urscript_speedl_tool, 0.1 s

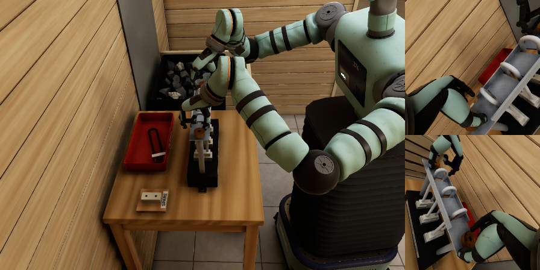R -27 584 903, 1 100 0, -93 1 -37, 27, tips 13 13 104, 13 67 105, 5 37 62. L -50 584 699, 0 100 0, 99 0 -15, 26, tips 13 -13 104, 13 -66 105, 5 -37 62. Base. Camera 791, -3 66 75, 100 5 0

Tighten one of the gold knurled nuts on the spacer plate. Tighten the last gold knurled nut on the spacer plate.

speedl(in_tool([0.000, 0.000, 0.000, 0.00, 0.00, 0.00]), a=5) # right
rq_move(171) # right
set_thumb([0.000, 0.000, 0.000]) # right
set_index([0.000, 0.000, 0.000]) # right
set_middle([0.000, 0.000, 0.000]) # right
speedl(in_tool([-0.077, 0.040, 0.003, 0.00, 0.00, 0.00]), a=5) # left
rq_move(170) # left
set_thumb([0.000, 0.000, 0.000]) # left
set_index([0.000, 0.000, 0.000]) # left
set_middle([0.000, 0.000, 0.000]) # left
set_base([0.000, 0.000, 0.00])
